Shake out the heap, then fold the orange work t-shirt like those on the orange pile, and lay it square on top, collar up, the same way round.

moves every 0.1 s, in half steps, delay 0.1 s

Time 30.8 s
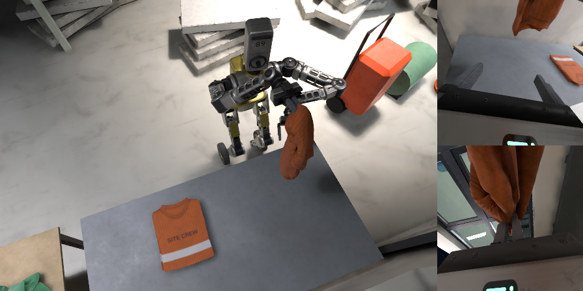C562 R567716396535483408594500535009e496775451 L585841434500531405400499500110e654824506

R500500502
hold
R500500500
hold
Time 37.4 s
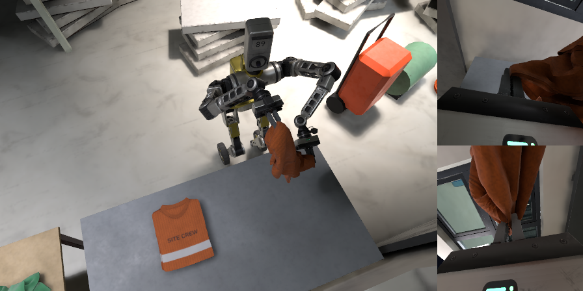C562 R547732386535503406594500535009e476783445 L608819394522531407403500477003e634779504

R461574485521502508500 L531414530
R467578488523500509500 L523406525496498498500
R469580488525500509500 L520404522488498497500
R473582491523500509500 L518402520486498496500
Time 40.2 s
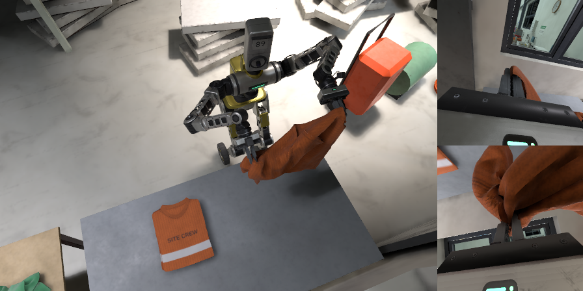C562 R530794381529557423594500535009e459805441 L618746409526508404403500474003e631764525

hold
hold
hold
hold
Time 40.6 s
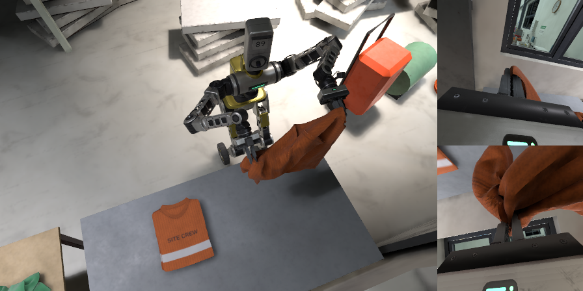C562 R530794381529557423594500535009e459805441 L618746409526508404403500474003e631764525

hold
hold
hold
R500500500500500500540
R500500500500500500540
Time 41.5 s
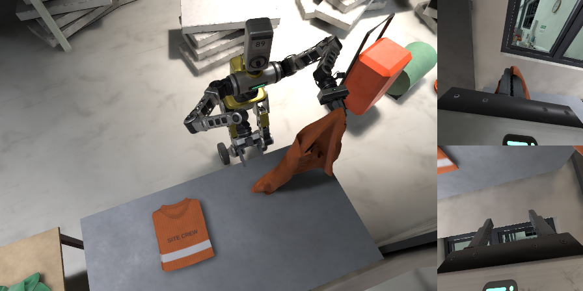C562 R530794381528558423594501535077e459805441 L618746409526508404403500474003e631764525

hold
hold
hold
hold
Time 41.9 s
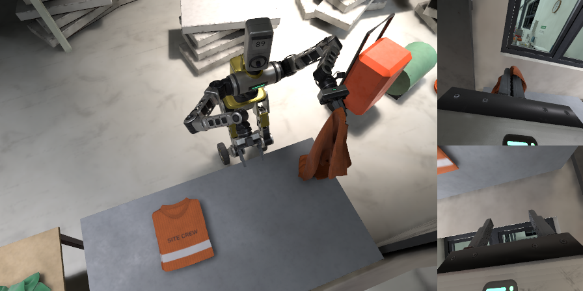C562 R530794381528558423594501535077e459805441 L618746409526508404403500474003e631764525

R494512503 L492486499496500500500
R487526507502496500500 L482470500492500499500
R477540509502494500500 L470452499486502498500
R472550513502492500500 L464440498482504496500
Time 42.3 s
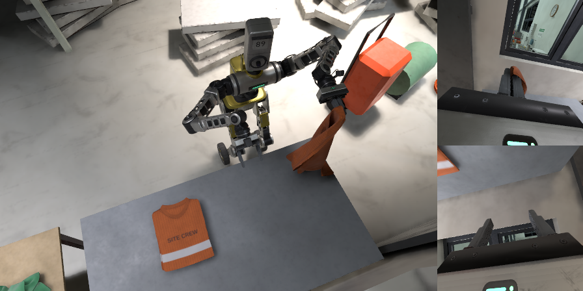C562 R528798382530558424593500537077e457806442 L615741409526504403403500474003e630763525

R470554513502492500500 L464434498480504496500
R470556513504490500500 L464434500478504495500
R470556515504490502500 L464434500478504495500
R470554515502492502500 L464434500480504496500
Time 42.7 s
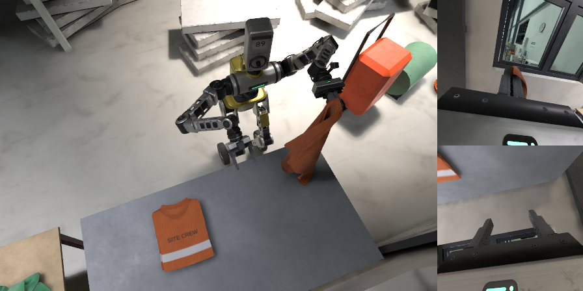C562 R521811385535560428590500544077e444815448 L606725409522487403403499478003e624760522

R470554513502492500500 L464434500480504498500
R470554513504492500500 L462436500480504498500
R470554513504492500500 L462436500480502496500
R470556515504490502500 L464434500478502495500
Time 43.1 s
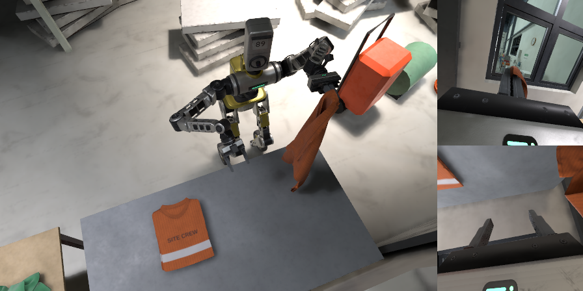C562 R514823388539561431587500549077e435820455 L598711409519473406402499480003e616759518

R470556515502490502500 L464434500478504495500e460494483
R470554515502492500500 L462436500480504496500
R470554513504492500500 L462434502480504496500
R470552513504492500500 L464438502480504496500
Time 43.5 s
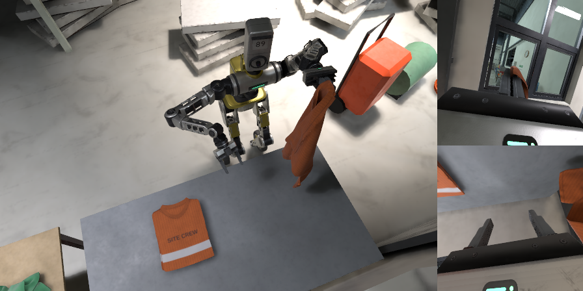C562 R508835391543563435584500555077e427823464 L590697409516458410401499483003e607758513

R477544511502494500500 L472450501484504496500
R483530508502494502500 L480464500488502499500
R491516505 L490480501492500499500
R496504500500500500500
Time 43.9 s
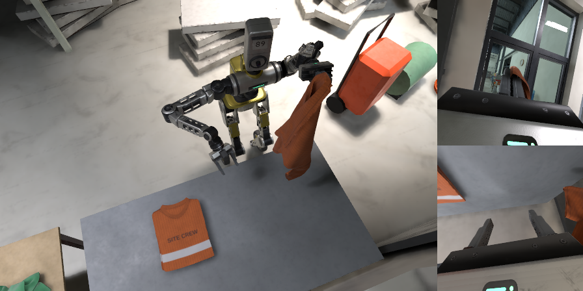C562 R504843393545564438581500558077e423823470 L585689409514450414401499485003e600759509

R500500500
hold
hold
hold
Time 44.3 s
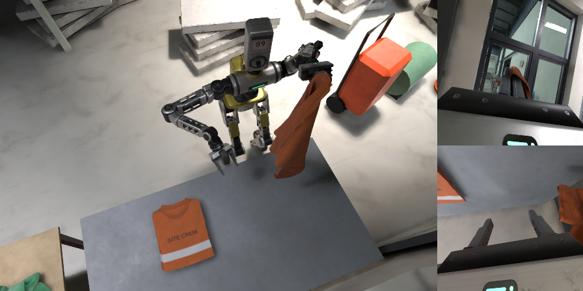C562 R504843393545564438582500558077e423823470 L585689409514450415401500484003e600759509

R500498500 L500498500
R500490500e500488500 L502490500e500490500
R500476500e500474500 L500476500e502474500
R500460500e500462500 L500460502e500462500
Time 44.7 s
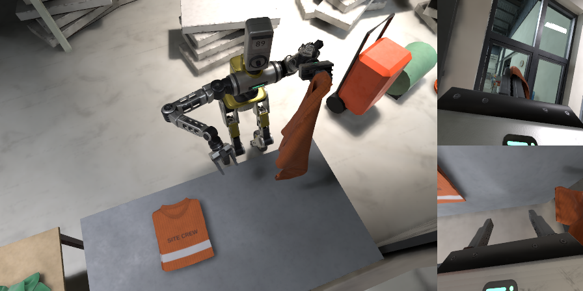C562 R504840392545564437582500558077e423821470 L585686409514450415401500484003e600757509

R500452502e500456498 L500450500e491460495
R500448500e500456498 L500448498e489462493
R500454500e500458498 L500452500e495460495
R500458500e500460500 L500458500e500458500
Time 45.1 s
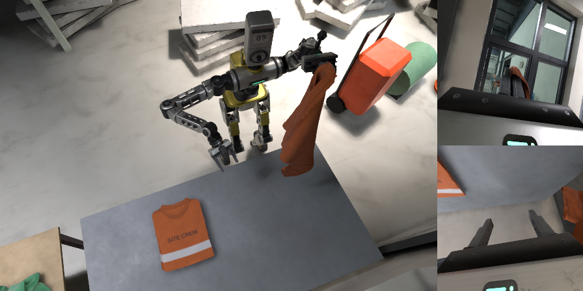C562 R504829393545564437582500558077e423811469 L585675409514450415401500484003e599748508

R500458500e500458500 L500458500e500458500
R500460500e500458500 L500458500e500458500
R500460500e500458500 L498460500e502458500
R500468500e498458502 L498466500e509456505
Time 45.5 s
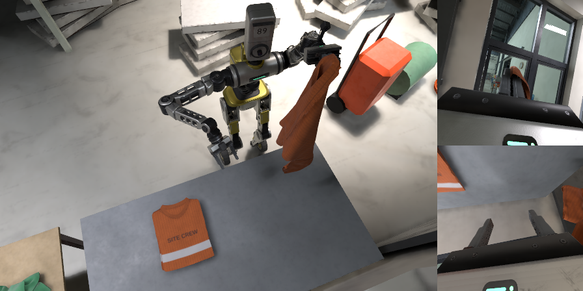C562 R504820393545564438582500558077e423802469 L585666409514450415401500484003e599738508

R500480500e498470504 L500480500e513466508
Le507486505
L502500500500502500500
hold
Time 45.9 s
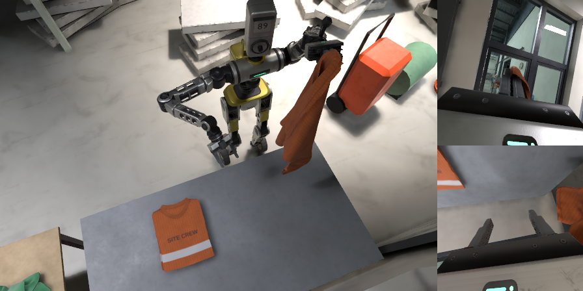C562 R504818393545564438582500558077e423798470 L585664409513450414401500485003e601734509

hold
hold
hold
hold
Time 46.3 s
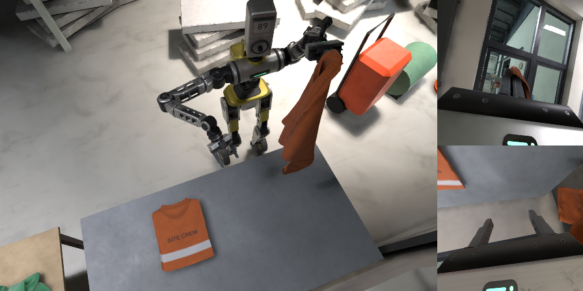C562 R504818393545564438582500558077e423798470 L585664409513450414401500485003e601734509

hold
hold
hold
hold
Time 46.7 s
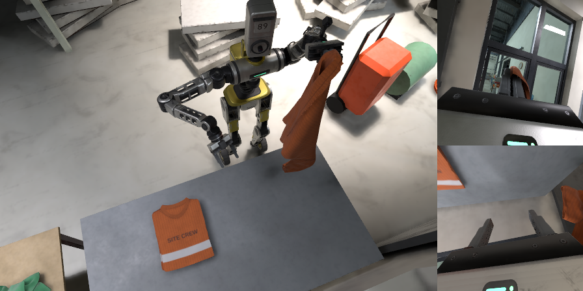C562 R504818392545564438582500558077e423798470 L585664409513450414401500485003e601734509

hold
hold
hold
hold
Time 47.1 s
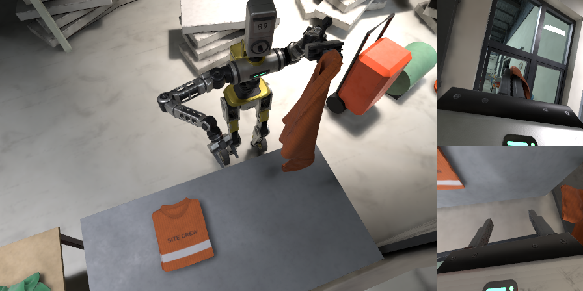C562 R504818392545564438582500558077e423798470 L585664409513450414401500485003e601734509

hold
hold
hold
hold
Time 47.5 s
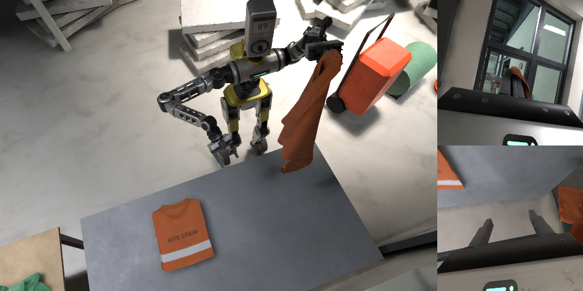C562 R504818392545564438582500558077e423798470 L585664409513450414401500485003e601734509

hold
hold
hold
hold
hold
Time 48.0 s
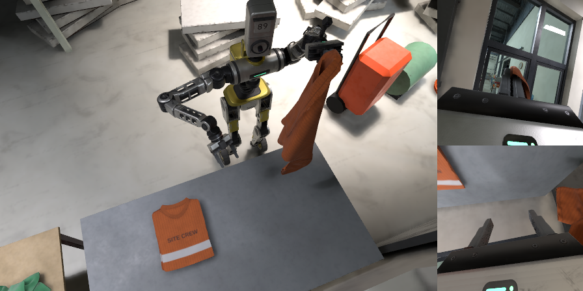C562 R504818392545564438582500558077e423798470 L585664409513450414401500485003e601734509

hold
hold
hold
hold
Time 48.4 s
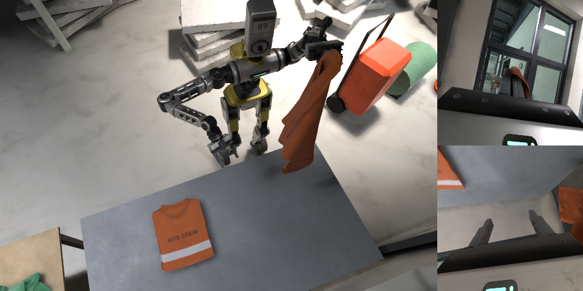C562 R504818392545564438582500558077e423798470 L585664409513450414401500485003e601734509

hold
hold
hold
hold
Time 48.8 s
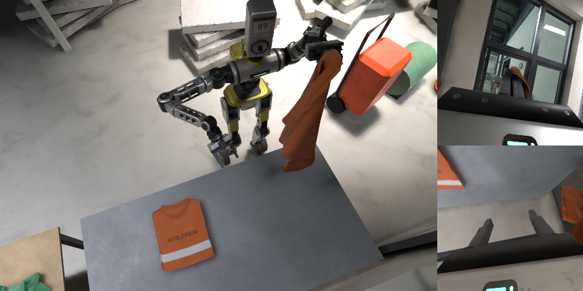C562 R504818392545564438582500558077e423798470 L585664409513450414401500485003e601734509

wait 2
E502507
E510529
E522558
E530580
E531583
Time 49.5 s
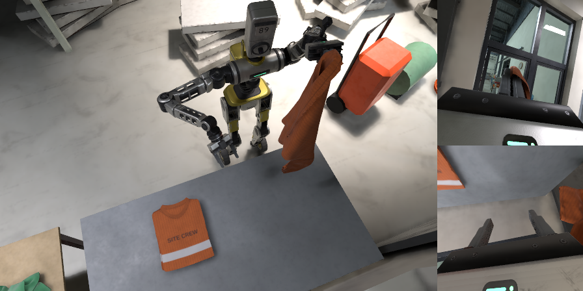C562 R504818393545564438582500558077e423798470 L585664409513450414401500485003e601734509

E524563
hold
hold
hold
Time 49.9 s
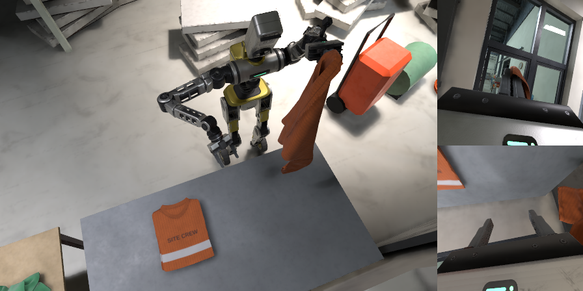C562 R504818392545564438582500558077e423798470 L585664409513450414401500485003e601734509

hold
hold
hold
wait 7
R509488507497496497500
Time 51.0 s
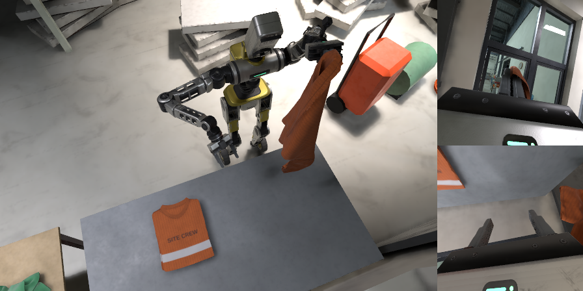C562 R504818392545564438582500558077e423798470 L585664409513450414401500485003e601734509

R519472514494492492500
R530456519489488489500 L499498502
R539446523487484486500
R541440526485482486500
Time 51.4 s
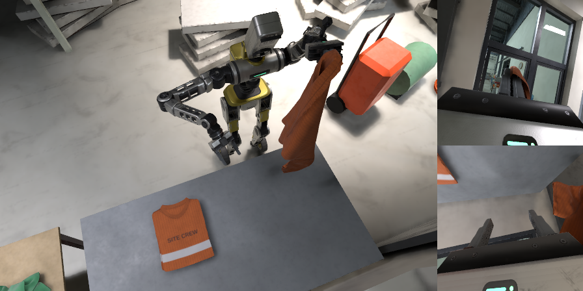C562 R508812395551559437578499562077e423798471 L585664409513450414401500485003e601734509

R541440526486482484500
R540440528486482484500
R542440528486482484500
R542440528486482484500
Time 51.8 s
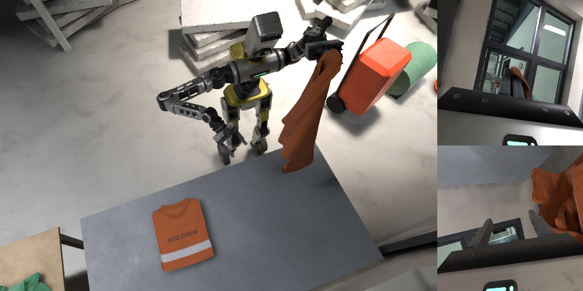C562 R518797402567543440568497574077e423797470 L585663409513450414401500485003e601734509

R540440528483482485500
R540440528484484483500
R538442527486484484500
R531452523489486489500
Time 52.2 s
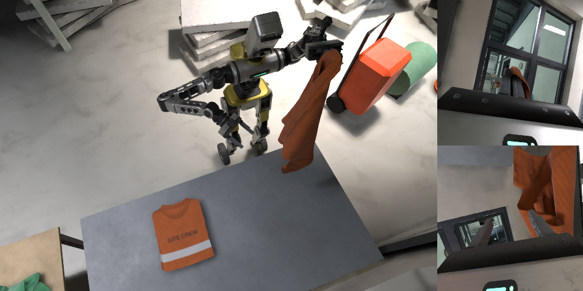C562 R525786407578530444559499581077e424797469 L585663409513450414401500485003e601734509

R520466516492490492500
R510482507
R503494503499498498500
hold
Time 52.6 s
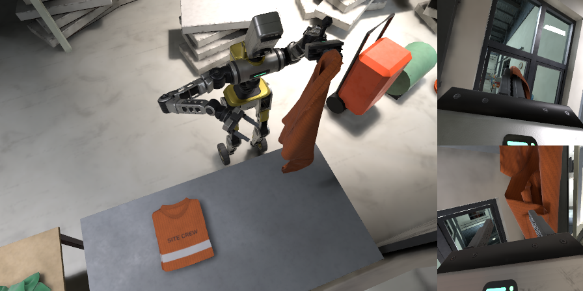C562 R530778411583521449552500585077e425797467 L585664409513450414401500485003e601734509

hold
R508500502505498495484
R515500504511496489500
R523502508516494481500
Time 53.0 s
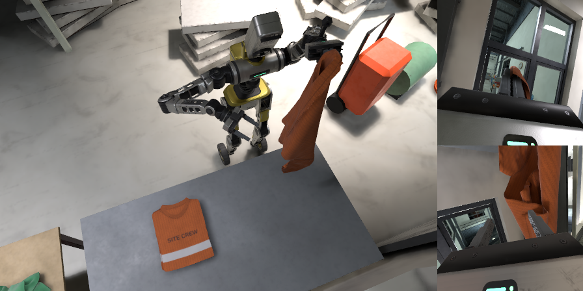C562 R532778411585520451551496586061e426797466 L585663409513450414401500485003e601734509

R526502511520494474500
R527500514522494473500
R525498513522492473500e504502493
R526498511523492475500e504502493
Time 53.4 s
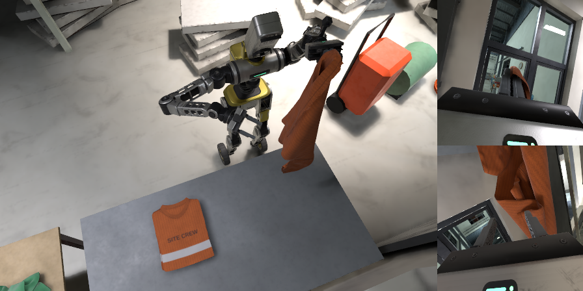C562 R537778414590510457544474586061e426798465 L585664409513450414401500485003e601734509

R524498511523492475500e505504491
R522498512523492475500e502504492
R518498511523492475500
R516496511523490475500
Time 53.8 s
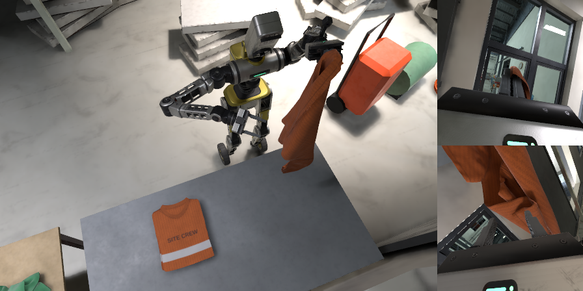C562 R542777416593502463534454582061e427798463 L585664409513450414401500485003e601734509

R516496511524490473500
R514496510525492476500
R512498510525492478500
R512496510525492476500
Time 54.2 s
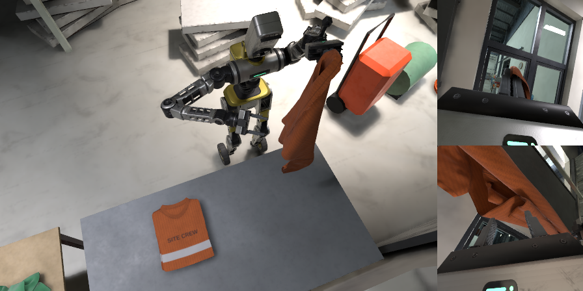C562 R545776418594489469516432572061e429801462 L585664409513450414401500485003e601734509

R510496509525492476500
R508496508525490476500e508524494
R506496508523490477500e511542491 Le496502499
R505496505525490478500e514548494
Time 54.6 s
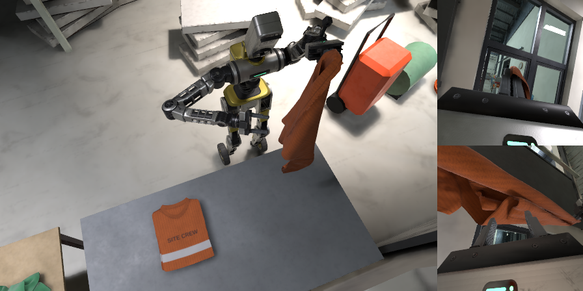C562 R547776420593477472497418558061e431806460 L585664409513450414401500485003e600735509

R503496505525490476500e516546496
R503498505525492476500e514546496
R499496502525492476500e515544498
R499496502523490477500
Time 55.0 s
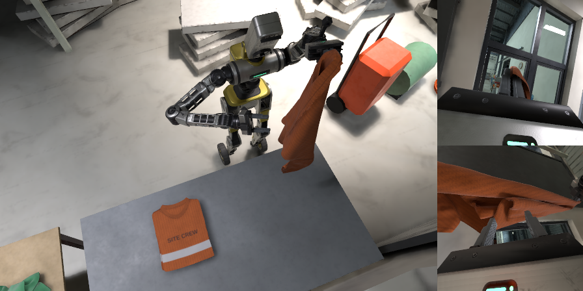C562 R548775421590466473479411540061e434816459 L585663409513450414401500485003e600734509

R498498501523490477500
R496500499525492476500e513536504
R496498501525490476500
R494498500525490478500
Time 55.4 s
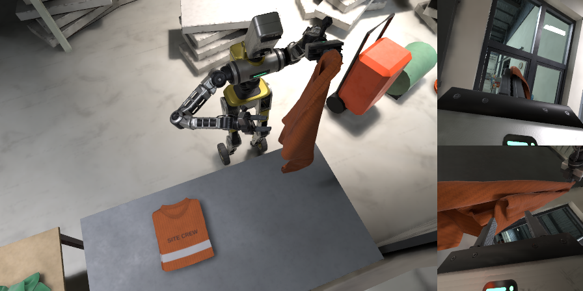C562 R547774421585456472460411521061e438827460 L585663409513450414401500485003e601734509

R493500496525490478500
R492500498523490475500
R491504495525490476500e522544512
R487502494525490476500e519540514
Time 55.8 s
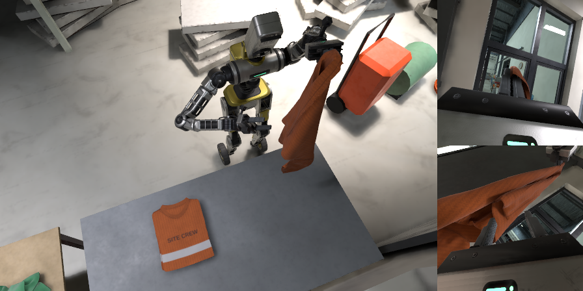C562 R546774421580448470446416503061e442835461 L585664409513450414401500485003e601734509

R485502496523492475500e526548520
R487504494523492475500e529548523
R489506495523490475500e528540520
R495508496523490475500e529538516
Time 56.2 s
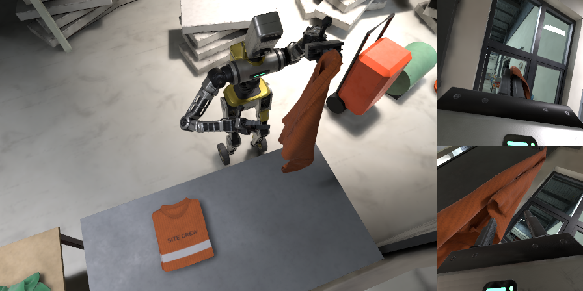C562 R543775419570439464430431482061e448846466 L585663409513450414401500485003e601734509

R500512500524492473500e533538515
R506514502522492473500e539540517
R510516503522490475500e544540521
R514516502522490475500
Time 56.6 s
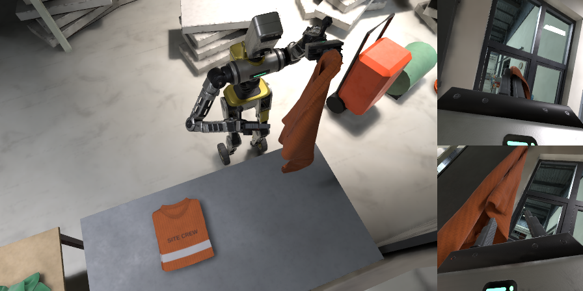C562 R543778419560433457420450466061e457855470 L585663409513450414401500485003e600734509

R516514502522492473500
R516512502518498472500
R516508502517502469500
R520508502515502467500
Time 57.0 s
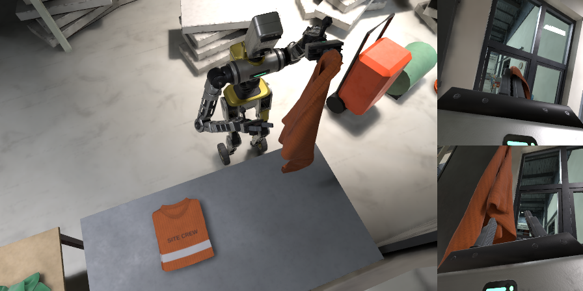C562 R546781420547429449414474456061e471864476 L585664409513450414401500485003e600734509

R522506502515502469500
R520504503511502476500
R514502502509502484500
R508500502505502491500
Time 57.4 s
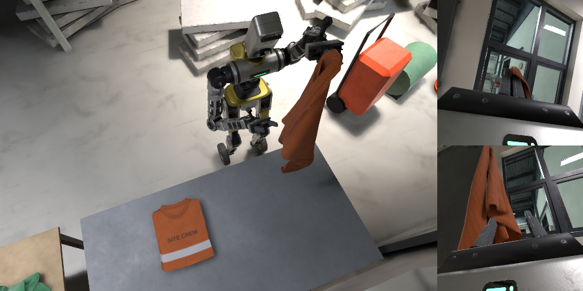C562 R551782420531426441410497456061e485868481 L585663409513450414401500485003e601734509

hold
R500500500
hold
hold
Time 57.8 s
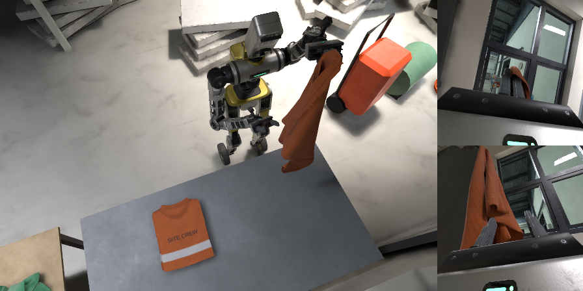C562 R551782420529426439410500457061e486868481 L585664409513450414401500485003e601734509

R503492497500500500525
R508484494
R511476489
R513472485
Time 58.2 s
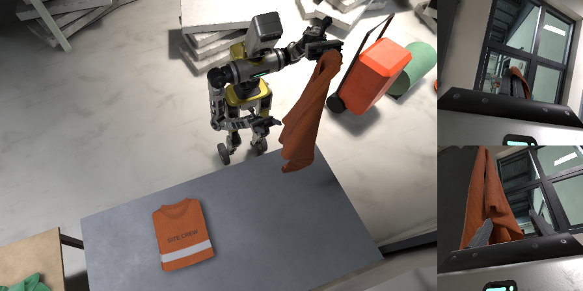C562 R552780419529426439410500457086e490867479 L585664409513450414401500485003e601734509

R513468483
R511468482
R512468480
R510468480
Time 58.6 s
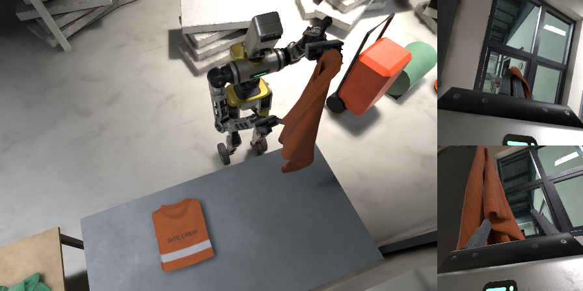C562 R555773415529426440410500457086e496864473 L585664409513450414401500485003e601734509

R508470477
R508470477
R508470477
R508472479
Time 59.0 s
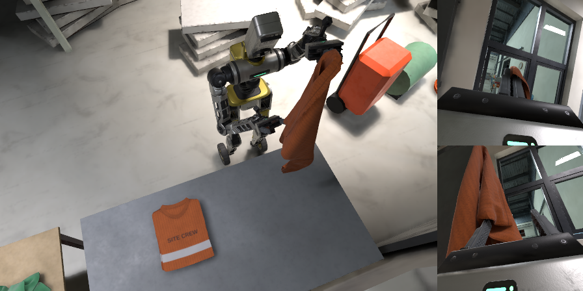C562 R557767411529426440410500457086e498861468 L585664409513450414401500485003e601734509

R507478481
R506484487
R502490494
hold
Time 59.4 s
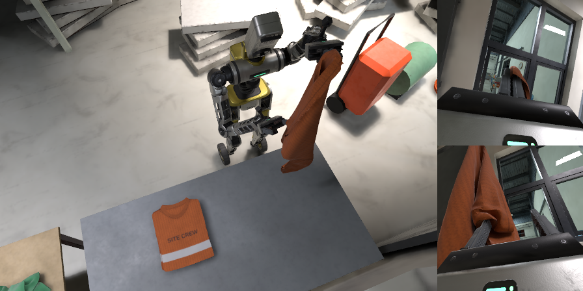C562 R559761407529426439410500457086e500856462 L585664409513450414401500485003e601734509

R500500500
hold
hold
hold
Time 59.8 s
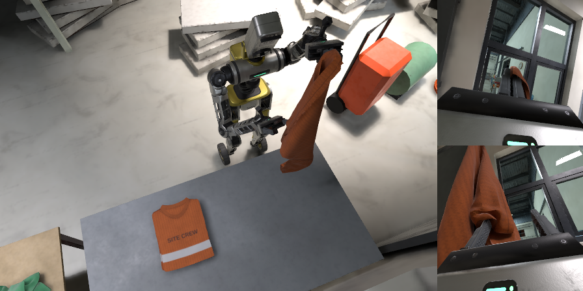C562 R559761407529426439410500457086e500856462 L585664409513450414401500485003e601734509

hold
hold
hold
hold
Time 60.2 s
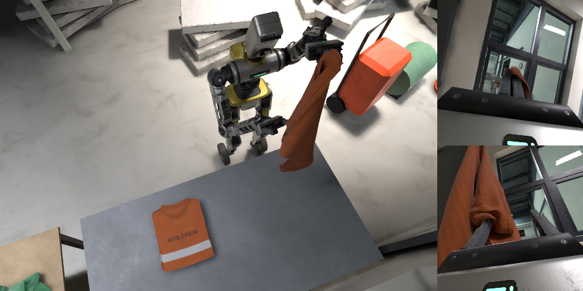C562 R559761407529426439410500457086e500856462 L585664409513450414401500485003e601734509

hold
hold
hold
hold
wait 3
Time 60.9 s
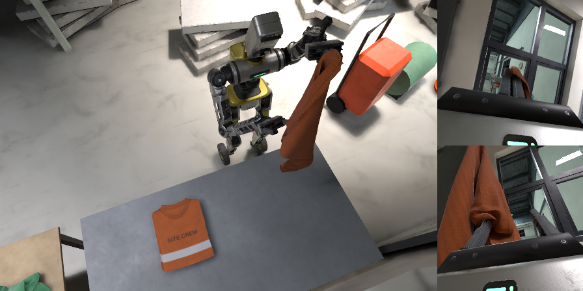C562 R559761407529426439410500457086e500856462 L585664409513450414401500485003e601734509

hold
R501502496
R505502491
R506504485
R507506481
